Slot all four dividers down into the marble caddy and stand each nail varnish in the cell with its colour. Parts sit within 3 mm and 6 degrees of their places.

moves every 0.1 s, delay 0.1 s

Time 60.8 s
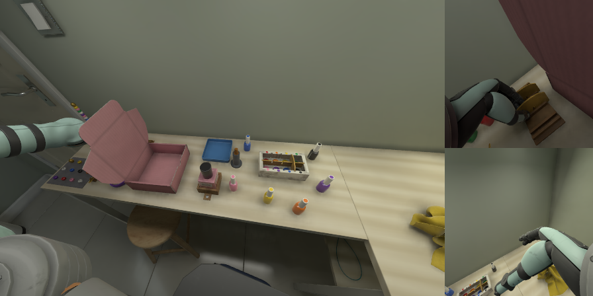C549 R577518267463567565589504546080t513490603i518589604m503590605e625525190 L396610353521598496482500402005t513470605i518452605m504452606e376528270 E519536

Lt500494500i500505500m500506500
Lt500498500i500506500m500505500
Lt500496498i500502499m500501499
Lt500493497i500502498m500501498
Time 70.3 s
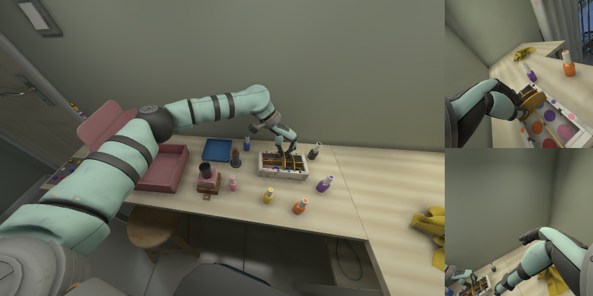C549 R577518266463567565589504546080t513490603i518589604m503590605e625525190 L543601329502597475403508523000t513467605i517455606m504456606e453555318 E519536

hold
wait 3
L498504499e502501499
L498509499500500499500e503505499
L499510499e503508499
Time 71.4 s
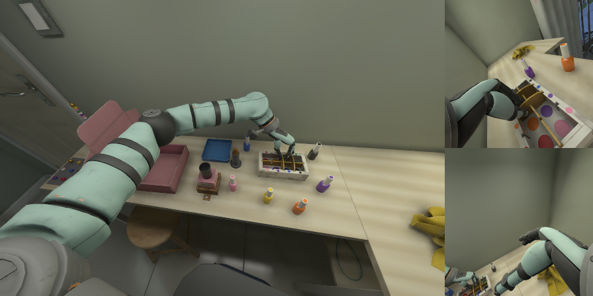C549 R577518267463567565589504546080t513490603i518589604m503590605e625525190 L543606329503597475403509523000t513467605i517455606m504456606e454557318 E519536

hold
Lt500494498m500502499
Lt500498500i500501500m500501500
Lt500501500i500499500m500499500
Lt500501500i500499500
Lt500502500i500498500m500498500
Lt500502500i500497500m500497500
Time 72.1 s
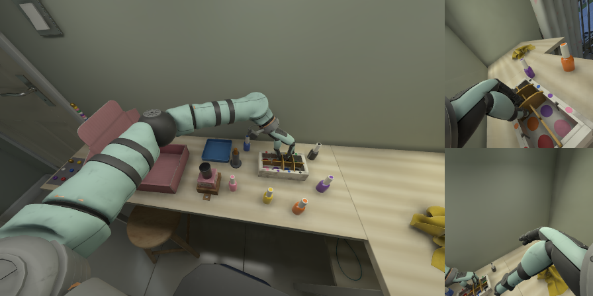C549 R577518267463567565589504546080t513490603i518589604m503590605e625525190 L543607329503597475403509523002t513469606i518453606m504454606e454557318 E519536

Lt500506500i500495500m500494500
Lt500506499i500494499m500493499
Lt500504499i500496500
Li500498500m500497500
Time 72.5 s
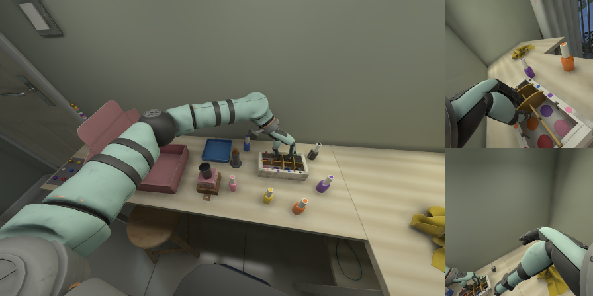C549 R577518267463567565589504546080t513490603i518589604m503590605e625525190 L543607329503597475403509523013t513474605i518448605m504449604e454557318 E519536

hold
Lm499497501
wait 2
L499489500m500497501
L499479500m500496502
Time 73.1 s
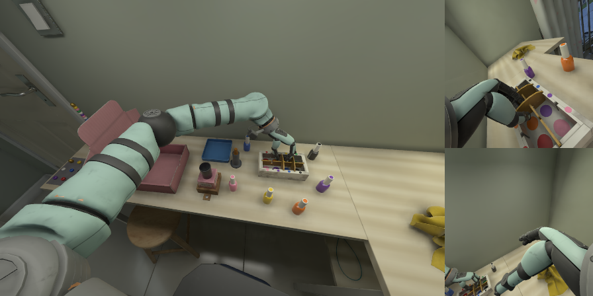C549 R577518267463567565589504546080t513490603i518589604m503590605e625525190 L543605329503597475403509523014t513474605i518447606m503447605e454556318 E519536

L499470499m500499501
L497463499m500501500
L491456501500495500500m500502499e489473502
L484454502500490500500e478469502
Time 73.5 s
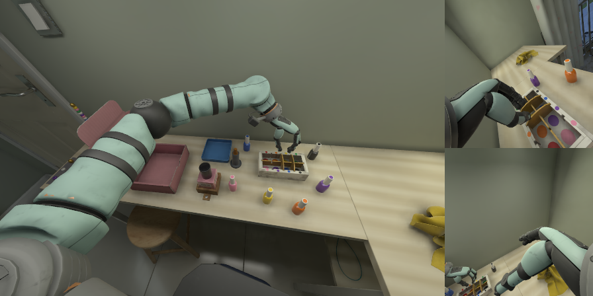C549 R577518267463567565588504546080t513490603i518589604m503590605e624525190 L542590329504597475402509520015t513474605i518447606m503447606e450547319 E519536

L477460503500486501500e470471500
L472468505500483501500e466474498
L470474506500482501500
L469479506500482501500
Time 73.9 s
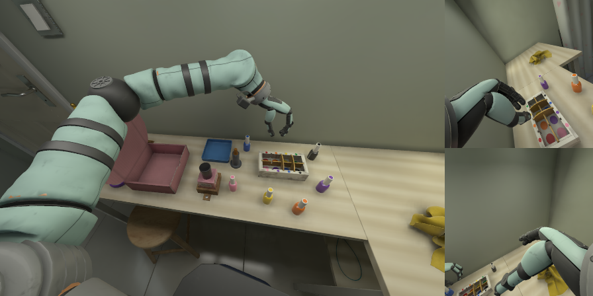C549 R577518267463567565588504546080t513490603i518589604m503590605e625525190 L531575332508597478400507496015t513474605i518447606m503447605e435535318 E519536

L469481506500482501500
L469483506500482501500
L467484506500482501500
L466483506499482501500
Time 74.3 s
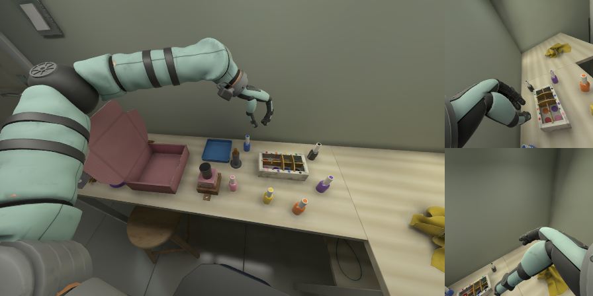C549 R577518267463567565588504546080t513490603i518589604m503590605e625525190 L517568335513597481405506468015t513474605i518447606m503447605e420526313 E519536

L465483507499482501500
L463483507500482502500
L462482507500482502500e473484479
L461480508499482501500
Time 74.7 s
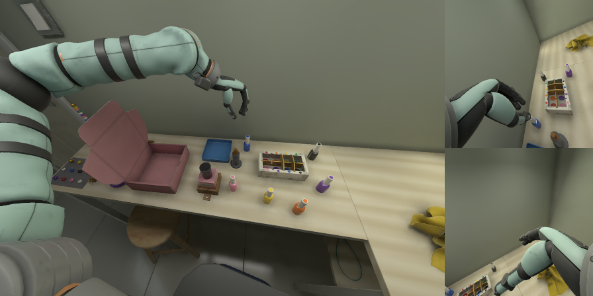C549 R577518267463567565588504546080t513490603i518589604m503590605e625525190 L501561338517597484418505443015t513474605i518447606m503447605e406519304 E519536

L458479508499481501500
L456478508500482502500
L454478509500482502500
L452478510499483502500
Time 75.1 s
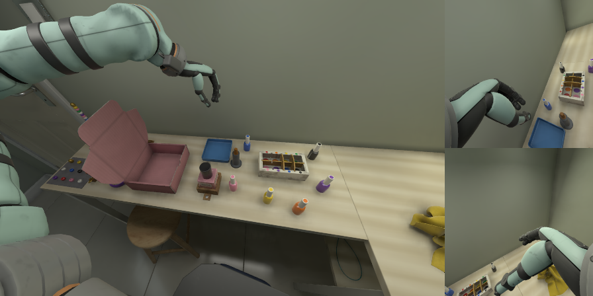C549 R577518267463567565588504546080t513490603i518589604m503590605e625525190 L482552342519597489438503422015t513474605i518447606m503447605e394517293 E519536

L452477510499484501500
L452476510499485501500
L452476510499487502500
L452477510500488502500
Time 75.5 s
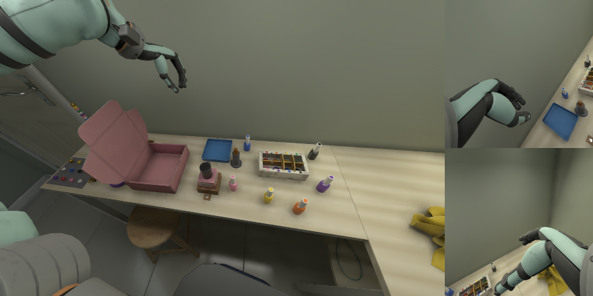C549 R577518267463567565588504546080t513490603i518589604m503590605e625525190 L461542347520598492457501410015t513474605i518447606m503447605e386518284 E519536

L452477510500489501500
L452476510499490501500
L452476510500491501500
L453477510500492501500
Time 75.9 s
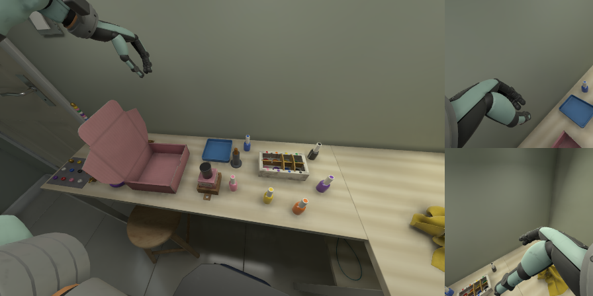C549 R577518267463567565588504546080t513490603i518589604m503590605e625525190 L440532352521598495472501404015t513474605i518447606m503447605e382519278 E519536

L452478510500494501500
L451480511500495501500
L451489511500496501500
L453499510500497501500
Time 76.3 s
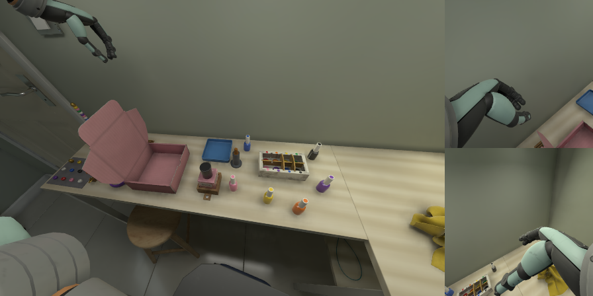C549 R577518267463567565588504546080t513490603i518589604m503590605e625525191 L418525357521598496480500402015t513474605i518447606m503447605e381520276 E519536

L459514508500498501500
L468528507
L478540504
L487548502
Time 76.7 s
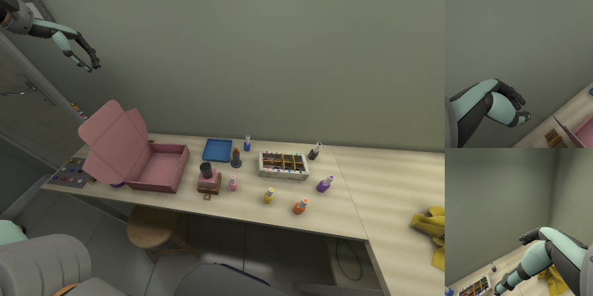C549 R577518267463567565588504546080t513490603i518589604m503590605e625525190 L404537360521598496482500402015t513474605i518447606m503447605e378523272 E519536

L491551501
L491551501
L491550500500499500500e495508494
L492551500
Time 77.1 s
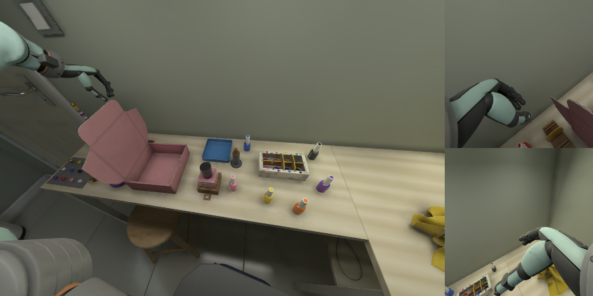C549 R577518267463567565588504546080t513490603i518589604m503590605e625525191 L399561361521598496483499402015t513474605i518447606m503447605e375526268 E519536

L495551500
L497551500
L499549499
L500547499
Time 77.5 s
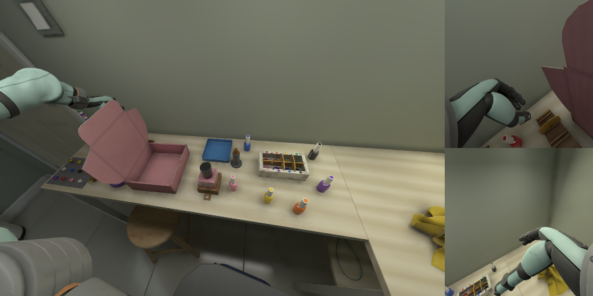C549 R577518267463567565589504546080t513490603i518589604m503590605e625525190 L398584361521598496483499402015t513474605i518447606m503447605e376527269 E519536

L500539499
L500531499
L500521499
L500512499
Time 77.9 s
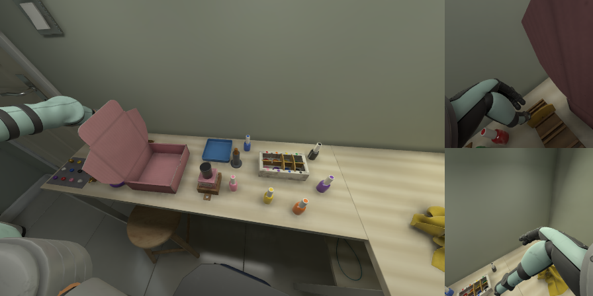C549 R577518267463567565589504546080t513490603i518589604m503590605e625525190 L397599361521598496483499401015t513474605i518447606m503447605e377528273 E519536

L500505498
hold
hold
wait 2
L502498499
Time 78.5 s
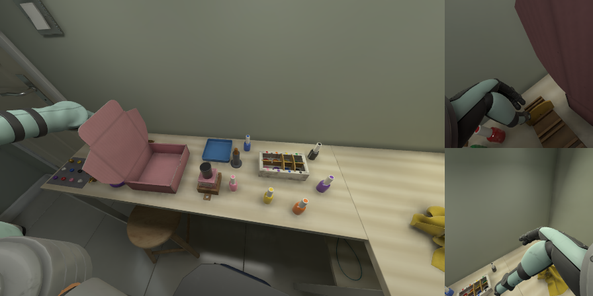C549 R577518267463567565589504546080t513490603i518589604m503590605e625525190 L397601361521598496483500401015t513474605i518447606m503447605e377528274 E519536

L503497499
hold
hold
hold
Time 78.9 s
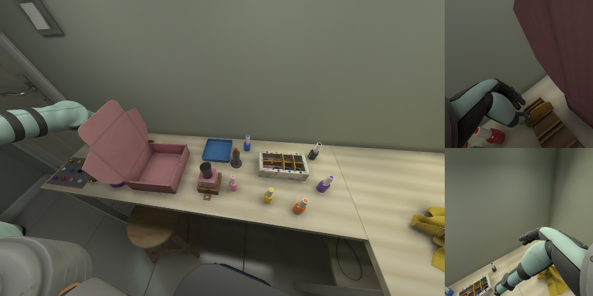C549 R577518267463567565589504546080t513490603i518589604m503590605e625525190 L398601361521598496483500401015t513474605i518447606m503447605e377528274 E519536

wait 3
L499505498501501500500
L499512498
L499515498
L500514498
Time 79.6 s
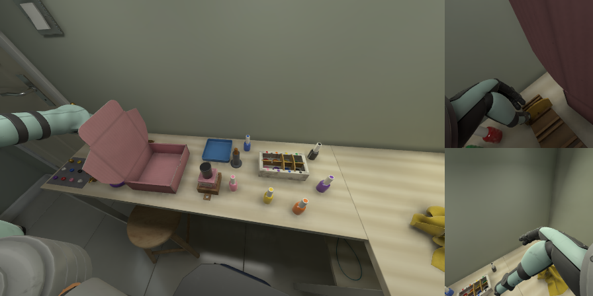C549 R577518267463567565589504546080t513490603i518589604m503590605e625525190 L398606361521598496482500402015t513474605i518447606m503447605e378529276 E519536

L500511498
L500507499
L500503499
hold
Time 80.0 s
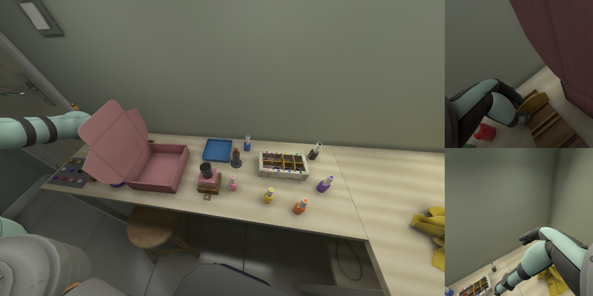C549 R577518267463567565589504546080t513490603i518589604m503590605e625525190 L397610361521598496482500402015t513474605i518447606m503447605e378529277 E519536

hold
Lt500497500i500504500m500503500
Lt500495500i500506500m500505500
Lt500495500i500506500m500505500
Lt500495500i500507500m500505500
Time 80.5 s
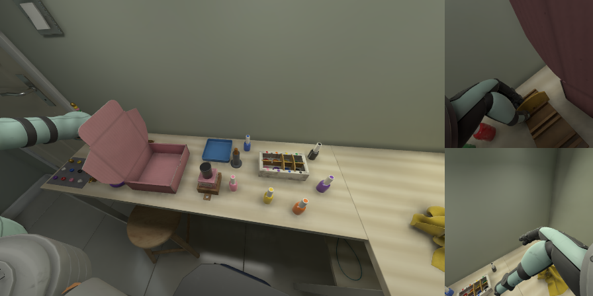C549 R577518267463567565589504546080t513490603i518589604m503590605e625525190 L397610361521598496482500402006t513471605i518452606m503451605e379529277 E519536

Lt500495500i500507500m500505500
Lt499495500m500505500
Lt500498499m500501499
Lt500494497i500505498m500501499
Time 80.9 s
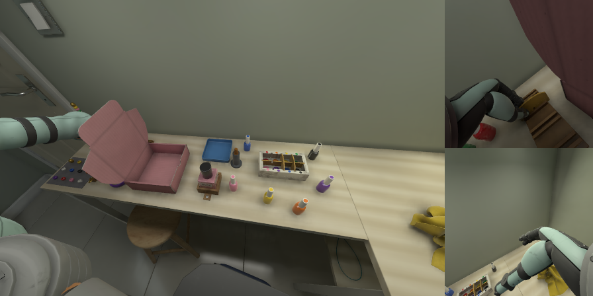C549 R577518267463567565589504546080t513490603i518589604m503590605e625525190 L397610361521598496482500402000t513468605i518456606m503456606e378529277 E519536

L500497499
L500489499t501492497i499505498
L501478499t501493498
L501470498
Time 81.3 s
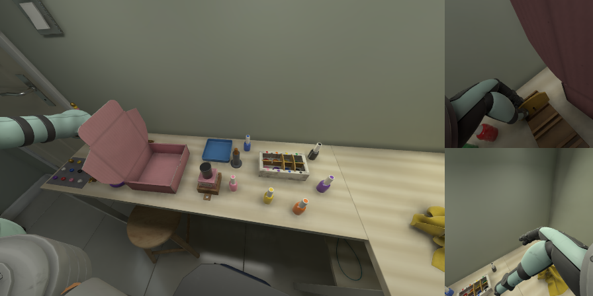C549 R577518267463567565589504546080t513490603i518589604m503590605e625525190 L397606361521598496482500402000t513468604i518456606m503455605e378529275 E519536

L501463498
L501455499
L501447499
L501443499
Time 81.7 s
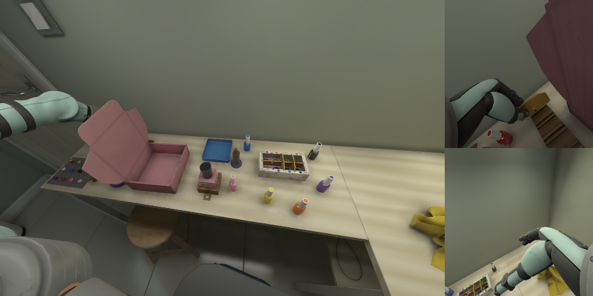C549 R577518267463567565589504546080t513490603i518589604m503590605e625525190 L398587361521598497482500402000t513468604i517456606m503455605e376527269 E519536

L501443498
L501443498500501500500
L502443499
L503444499500501500500
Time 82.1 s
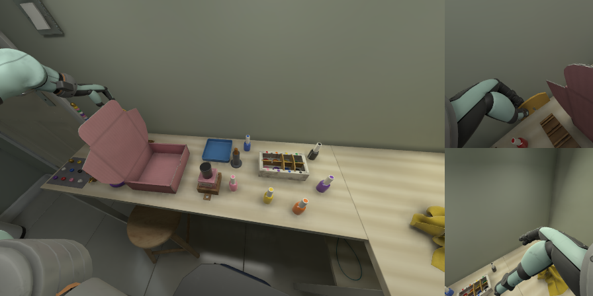C549 R577518267463567565589504546080t513490603i518589604m503590605e625525191 L398562361520598497481501402000t513468604i517456606m503455605e375525267 E519536

L505445498500501500500
L511449496500503500500
L516457495500505500500
L517470495500506500500
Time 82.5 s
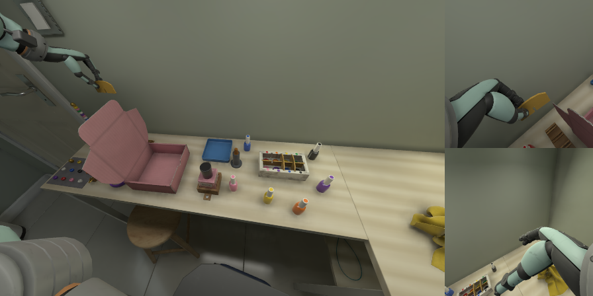C549 R577518267463567565589504546080t513490603i518589604m503590605e625525190 L402540359520598496477501403000t513468604i517456606m503455605e377523271 E519536

L517483495500506500500
L510492497
hold
hold
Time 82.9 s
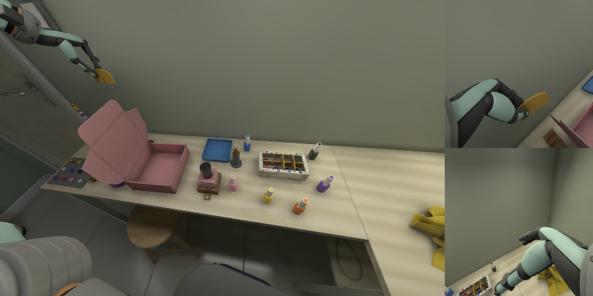C549 R577518267463567565589504546080t513490603i518589604m503590605e625525190 L407536359520598495472500404000t513468604i517456606m503455605e378522273 E519536

hold
Lm501502499
hold
L500499498
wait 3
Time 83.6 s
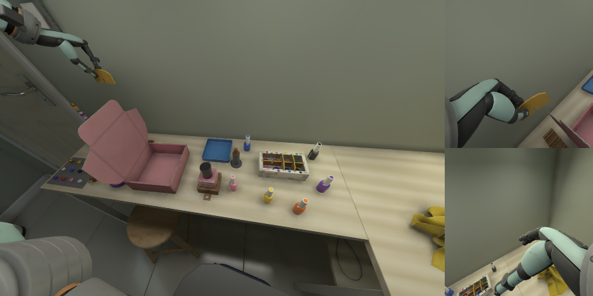C549 R577518267463567565589504546080t513490603i518589604m503590605e625525190 L407536358520598495472501404000t513468604i517456606m504455605e378523272 E519536

L512498496500504500500
L525499494500508500500
L538501492500512500500
L548504489500515500500
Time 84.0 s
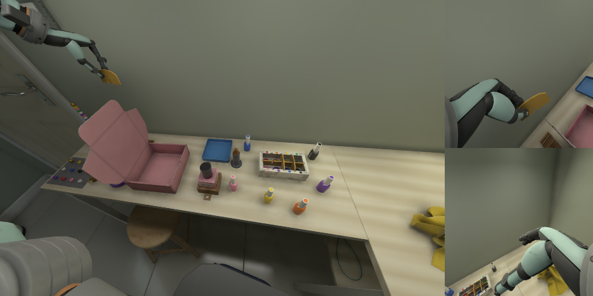C549 R577518267463567565589504546080t513490603i518589604m503590605e625525190 L414537357519598493464500407000t513468604i517456606m504455605e379522273 E519536

L552509488500517500500
L552513487500517500500
L550517487500516499500
L550520488500516499500
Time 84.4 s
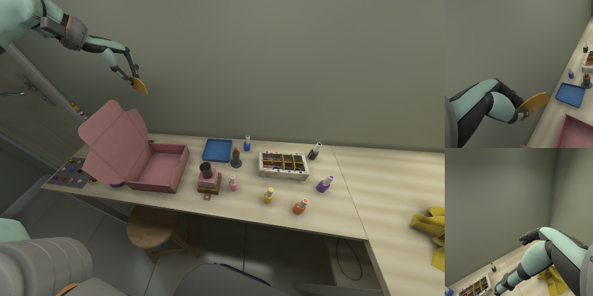C549 R577518267463567565589504546080t513490603i518589604m503590605e625525190 L436542352516598488442500418000t513468604i517456606m504455605e381522277 E519536

L550522488500516499500
L549522488499516499500
L549522488499516500500e517499523
L549521488500516500500
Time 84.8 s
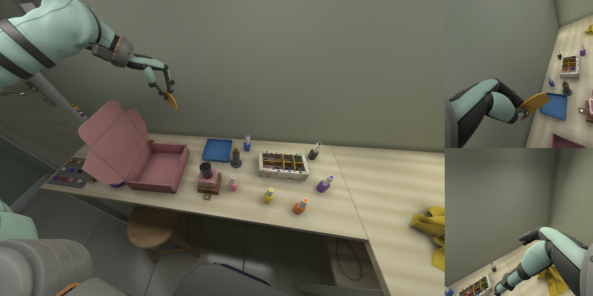C549 R577518267463567565589504546080t513490603i518589604m503590605e625525190 L458552347513598484424500435000t513468604i517456606m504455605e385522285 E519536

L549521488501516499500
L549522488500516499500
L549521488500516500500
L548521488500515500500
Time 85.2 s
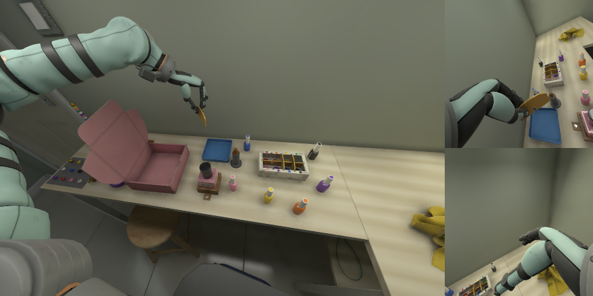C549 R577518267463567565589504546080t513490603i518589604m503590605e625525190 L483564342508598481409499458000t513468604i517456606m504455605e398524299 E519536

L548522488500515499500
L549521488500516499500e538509526
L548521488501516499500
L548521488501515499500
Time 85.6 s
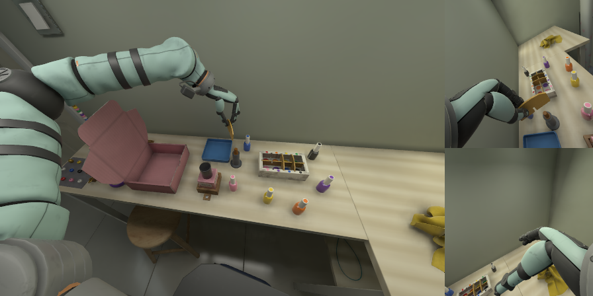C549 R577518267463567565589504546080t513490603i518589604m503590605e625525190 L504574337503598479402500482000t513468604i517456606m504455605e414529311 E519536

L548522488500515500500
L548522488500515500500
L546522489501515499500
L542522490501514499500
